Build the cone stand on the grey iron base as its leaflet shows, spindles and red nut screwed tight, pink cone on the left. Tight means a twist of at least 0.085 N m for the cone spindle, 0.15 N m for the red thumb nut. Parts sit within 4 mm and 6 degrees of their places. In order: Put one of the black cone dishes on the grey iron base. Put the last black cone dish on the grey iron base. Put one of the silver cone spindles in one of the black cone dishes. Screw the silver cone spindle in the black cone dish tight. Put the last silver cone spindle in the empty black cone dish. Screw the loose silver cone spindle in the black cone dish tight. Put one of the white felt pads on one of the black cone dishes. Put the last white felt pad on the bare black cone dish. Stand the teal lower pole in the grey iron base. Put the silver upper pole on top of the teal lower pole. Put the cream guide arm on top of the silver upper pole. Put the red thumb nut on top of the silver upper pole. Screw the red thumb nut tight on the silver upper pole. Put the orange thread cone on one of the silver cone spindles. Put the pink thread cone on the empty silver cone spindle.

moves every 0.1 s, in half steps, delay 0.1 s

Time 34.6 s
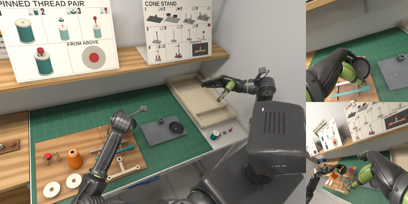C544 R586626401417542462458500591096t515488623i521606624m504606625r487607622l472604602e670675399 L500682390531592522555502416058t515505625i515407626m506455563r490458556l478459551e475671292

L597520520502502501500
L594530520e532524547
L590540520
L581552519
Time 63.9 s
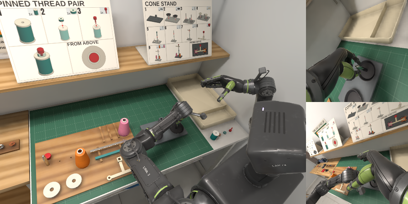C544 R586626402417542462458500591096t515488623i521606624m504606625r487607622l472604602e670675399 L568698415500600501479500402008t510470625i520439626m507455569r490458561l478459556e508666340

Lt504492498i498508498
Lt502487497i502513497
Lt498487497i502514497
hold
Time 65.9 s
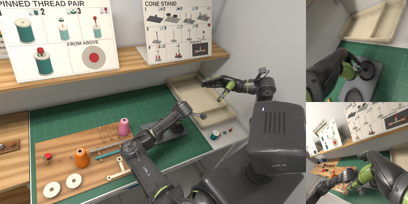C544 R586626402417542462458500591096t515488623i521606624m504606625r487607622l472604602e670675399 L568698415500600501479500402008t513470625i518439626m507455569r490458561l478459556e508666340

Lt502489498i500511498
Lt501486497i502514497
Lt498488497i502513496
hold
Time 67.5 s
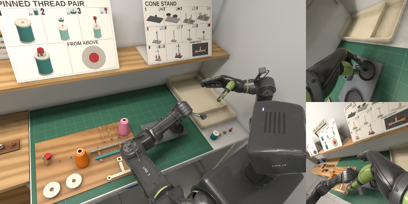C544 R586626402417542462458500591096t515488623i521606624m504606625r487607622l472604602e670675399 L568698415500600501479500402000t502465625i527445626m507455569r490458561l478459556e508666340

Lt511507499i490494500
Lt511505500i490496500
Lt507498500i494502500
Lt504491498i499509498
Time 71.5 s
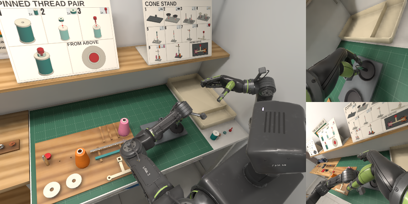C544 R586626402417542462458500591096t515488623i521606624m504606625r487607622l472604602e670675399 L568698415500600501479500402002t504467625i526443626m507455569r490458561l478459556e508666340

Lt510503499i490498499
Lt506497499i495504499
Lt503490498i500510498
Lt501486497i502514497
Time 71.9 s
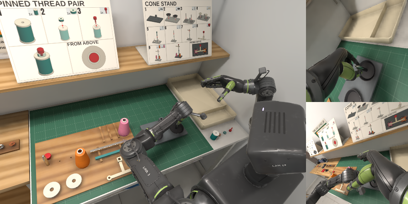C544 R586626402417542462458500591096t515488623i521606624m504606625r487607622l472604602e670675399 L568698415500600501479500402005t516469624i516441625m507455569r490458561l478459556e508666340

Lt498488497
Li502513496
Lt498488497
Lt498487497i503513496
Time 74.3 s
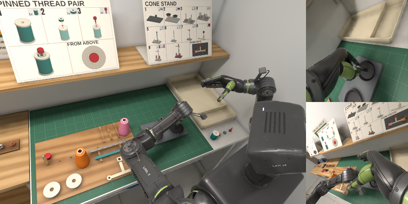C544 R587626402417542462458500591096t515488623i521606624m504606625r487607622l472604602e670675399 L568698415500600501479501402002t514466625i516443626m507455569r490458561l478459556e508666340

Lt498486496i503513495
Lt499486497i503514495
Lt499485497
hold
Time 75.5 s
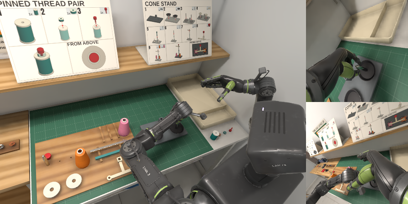C544 R586626402417542462458500591096t515488623i521606624m504606625r487607622l472604602e670675399 L568698415500600501479500402006t509469625i522440626m507455569r490458561l478459556e508666340

Lt505496499i496505499
Lt502489497i500512497
Lt501486497i502514497
Lt498488497i502513496
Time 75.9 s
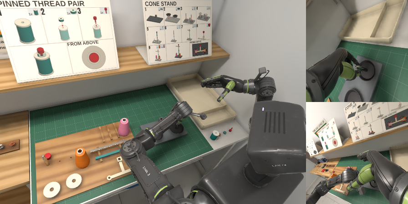C544 R586626402417542462458500591096t515488623i521606624m504606625r487607622l472604602e670675399 L568698415500600501479500402003t516467624i516442626m507455569r490458561l478459556e508666340

hold
Lt498488497i503513496
Lt498487497
Li504513496
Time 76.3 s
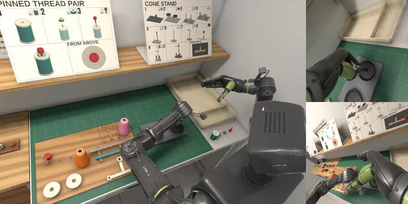C544 R587626402417542462458500591096t515488623i521606624m504606625r487607622l472604602e670675399 L568698415500600501479501402002t514467625i517443626m507455569r490458561l478459556e508666340

Lt499486497
Lt500486497i502514496
Lt501486497
Lt502486497i500513495
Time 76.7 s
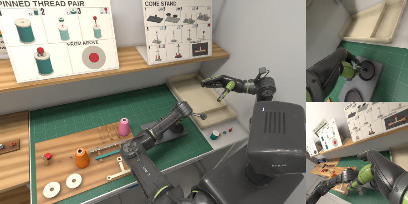C544 R586626402417542462458500591096t515488623i521606624m504606625r487607622l472604602e670675399 L568698415500600501479501402000t510465625i522445627m507455569r490458561l478459556e508666340

Lt496498499i504502499
Lt494500499i505499499
Lt496501500i504497500
Lt500504500i500495500
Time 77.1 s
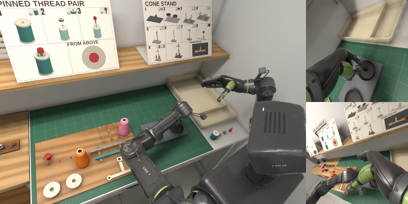C544 R586626402417542462458500591096t515488623i521606624m504606625r487607622l472604602e670675399 L568698415500600501479500402000t504464624i527446625m507455569r490458561l478459556e508666340

Lt506506500i494494500
Lt511506500i489494500
Lt511505500i490496500
Lt507499499i494502499
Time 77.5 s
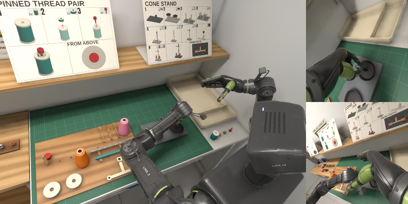C544 R586626402417542462458500591096t515488623i521606624m504606625r487607622l472604602e670675399 L568698415500600501479500402007t511470625i519439626m507455569r490458561l478459556e508666340

Lt503491498i499509498
Lt501486497i501514497
Lt498488498i502513497
Li502513497
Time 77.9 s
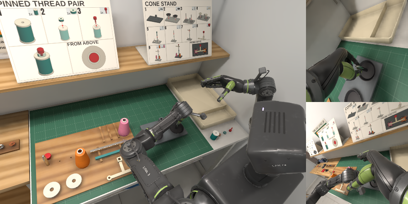C544 R586626402417542462458500591096t515488623i521606624m504606625r487607622l472604602e670675399 L568698415500600501479501402002t516467624i516442626m507455569r490458561l478459556e508666340

Lt498488497i503513496
hold
Lt498487496i503513495
Lt499486497i503513496
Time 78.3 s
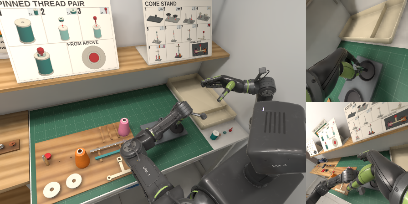C544 R587626402417542462458500591096t515488623i521606624m504606625r487607622l472604602e670675399 L568698415500600501479501402002t513466624i518443626m507455569r490458561l478459556e508666340

hold
Lt501485497i502513496
hold
Lt496497500i502502500
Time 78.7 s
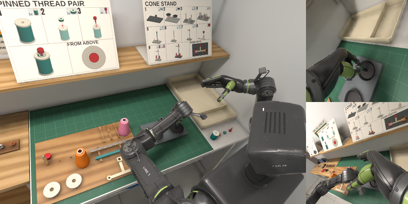C544 R586626401417542462458500591096t515488623i521606624m504606625r487607622l472604602e670675399 L568697415500600501479501402000t509464625i523446626m507455569r490458561l478459556e508666340

Lt495500500i504499500
Lt494501500i504498500
Lt498502499i502497499
Lt504505500i497494500
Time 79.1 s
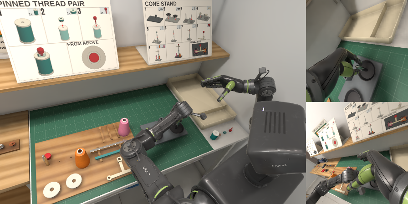C544 R586626402417542462458500591096t515488623i521606624m504606625r487607622l472604602e670675399 L568698415500600501479500402000t503465625i527445626m507455569r490458561l478459556e508666340

Lt510507500i491494500
Lt512506500i489495500
Lt509501499i492500499
Lt504494499i497506499
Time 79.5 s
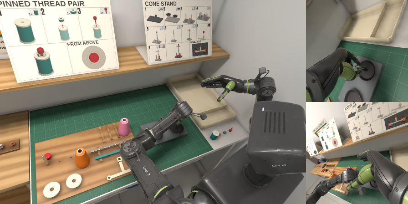C544 R586626402417542462458500591096t515488623i521606624m504606625r487607622l472604602e670675399 L568698415500600501479500402009t514471625i517439626m507455569r490458561l478459556e508666340

Lt502487498i501512498
Lt501486497i502514497
Lt498488497
Li502513496
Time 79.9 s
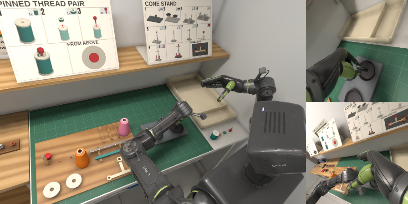C544 R587626402417542462458500591096t515488623i521606624m504606625r487607622l472604602e670675399 L568698415500600501479501402002t516466624i516442626m507455569r490458561l478459556e508666340

Lt498488497
Lt498487496i504513495
hold
Lt498486497
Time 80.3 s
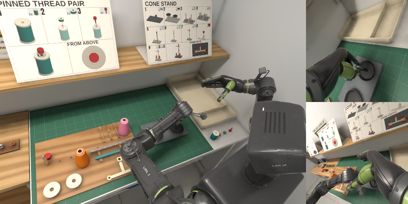C544 R587626402417542462458500591096t515488623i521606624m504606625r487607622l472604602e670675399 L568698415500600501479501402002t513466625i519443626m507455569r490458561l478459556e508666340

Lt499485497i501513496
Li501513496
Li500513496
Lt496499500i503501500
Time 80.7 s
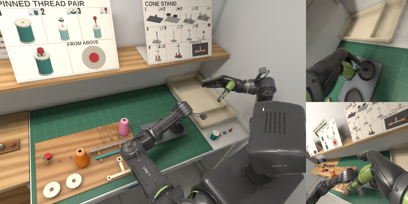C544 R587626401417542462458500591096t515488623i521606624m504606625r487607622l472604602e670675399 L568698415500600501479500402000t508464625i524446626m507455569r490458561l478459556e508666340

Lt495501500i505498500
Lt496502500i503497500
Lt501505500i499495500
Lt508507500i493493500
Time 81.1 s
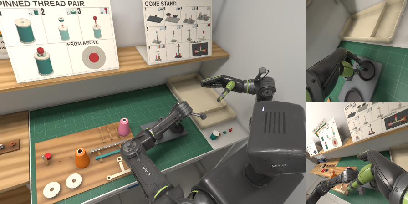C544 R586626402417542462458500591096t515488623i521606624m504606625r487607622l472604602e670675399 L568698415500600501479500402000t503465625i528445626m507455569r490458561l478459556e508666340

Lt511506500i489494500
Lt510503500i491497500
Lt506497499i495504499
Lt503490498i500511498
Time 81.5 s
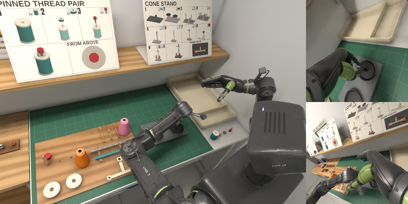C544 R586626402417542462458500591096t515488623i521606624m504606625r487607622l472604602e670675399 L568698415500600501479500402009t515471625i516439626m507455569r490458561l478459556e508666340

Lt501486497i501514497
Lt498488497i502513496
hold
Lt498488497i503513496
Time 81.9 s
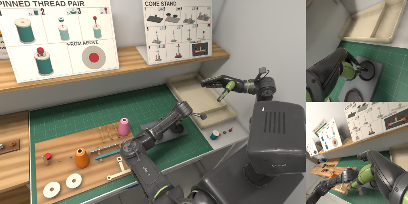C544 R587626402417542462458500591096t515488623i521606624m504606625r487607622l472604602e670675399 L568698415500600501479501402002t515467624i516443626m507455569r490458561l478459556e508666340

Lt498487497
Li503513496
Lt499486497i503513496
hold
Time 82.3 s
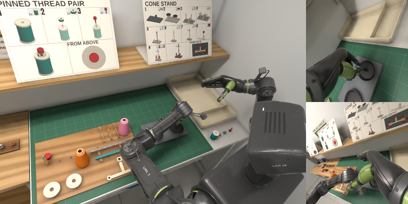C544 R587626402417542462458500591096t515488623i521606624m504606625r487607622l472604602e670675399 L568698415500600501479501402001t512466625i519443626m507455569r490458561l478459556e508666340

Lt500485497i501514496
hold
Lt496497499i503502499
Lt495500499i505499499
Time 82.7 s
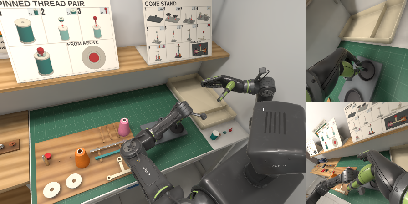C544 R587626402417542462458500591096t515488623i521606624m504606625r487607622l472604602e670675399 L568697415500600501479501402000t507464625i523446626m507455569r490458561l478459556e508666340

L498500499t495501499i505498499
Lt499503500i501496500
Lt505506500i495494500
Lt510507500i490494500
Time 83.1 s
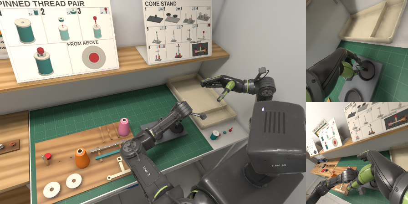C544 R586626402417542462458500591096t515488623i521606624m504606625r487607622l472604602e670675399 L568698415500600501479500402001t503466624i527443626m507455569r490458561l478459556e508666340

Lt511505500i489496500
Lt508500500i494501500
Lt504492499i498508499
Lt502486497i501513497
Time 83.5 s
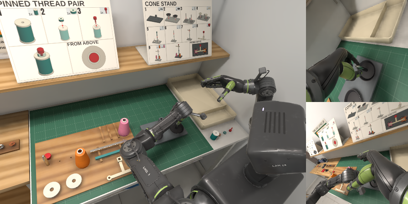C544 R586626402417542462458500591096t515488623i521606624m504606625r487607622l472604602e670675399 L568698415500600501479500402007t515470624i516440626m507455569r490458561l478459556e508666340

Lt498487497i502514496
hold
Lt498488497
Li503513496
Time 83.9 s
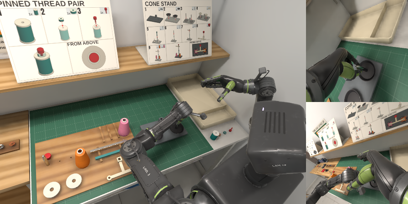C544 R587626402417542462458500591096t515488623i521606624m504606625r487607622l472604602e670675399 L568698415500600501479501402002t514467624i516443626m507455569r490458561l478459556e508666340

Lt499487497i504513496
Lt499486497
Lt499486497i502513496
Lt500485497i501513496
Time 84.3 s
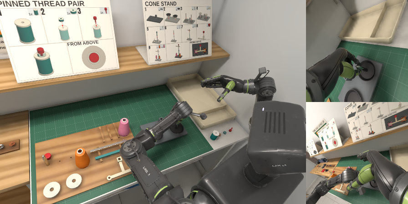C544 R586626402417542462458500591096t515488623i521606624m504606625r487607622l472604602e670675399 L568698415500600501479501402001t511466625i521444626m507455569r490458561l478459556e508666340

Li500513496
Lt497497499i503503499
Lt496499499i504500499
Lt495501500i505498500
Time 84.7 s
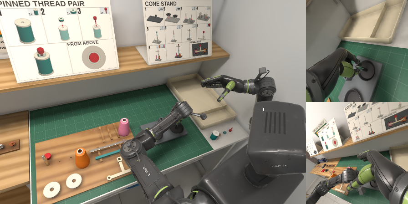C544 R587626402417542462458500591096t515488623i521606624m504606625r487607622l472604602e670675399 L568698415500600501479500402000t507464625i524446626m507455569r490458561l478459556e508666340

Lt497502500i502497500
Lt502505500i497495500
Lt509506500i492494500
Lt512505500i489495500
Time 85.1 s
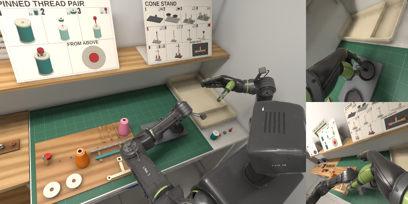C544 R586626402417542462458500591096t515488623i521606624m504606625r487607622l472604602e670675399 L568698415500600501479500402003t505467625i525442626m507455569r490458561l478459556e508666340

Lt510502500i492498500
Lt505495499i496505499
Lt502489498i500511498
Lt501486497i502514497
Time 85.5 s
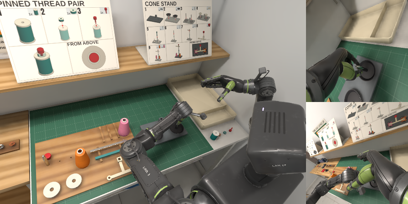C544 R586626402417542462458500591096t515488623i521606624m504606625r487607622l472604602e670675399 L568698415500600501479500402005t516468624i516441626m507455569r490458561l478459556e508666340

Lt498488497i502513496
hold
Lt497488497i502513496
Lt498487497i504513496
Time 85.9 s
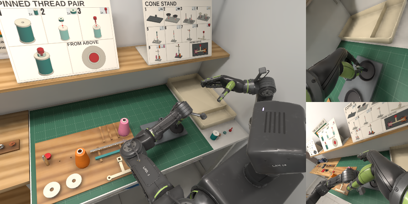C544 R587626402417542462458500591096t515488623i521606624m504606625r487607622l472604602e670675399 L568698415500600501479501402002t515467625i516443626m507455569r490458561l478459556e508666340

hold
Lt498486496
L499500497t499485497i501513496
Li501513495
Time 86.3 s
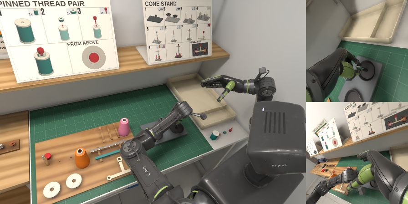C544 R586626402417542462458500591096t515488623i521606624m504606625r487607622l472604602e670675399 L568698415500600501479501402001t511466625i521444626m507455569r490458561l478459556e508666340

Li500513495
Lt497498500i503501500
Lt495501500i504498500
Lt496502500i504497500
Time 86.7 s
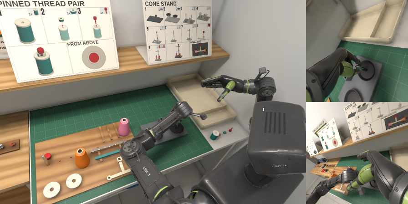C544 R586626402417542462458500591096t515488623i521606624m504606625r487607622l472604602e670675399 L568698415500600501479500402000t505464625i525447626m507455569r490458561l478459556e508666340

Lt500504500i500495500
Lt506506499i494493500
Lt511506499i489494500
Lt511505500i490496500
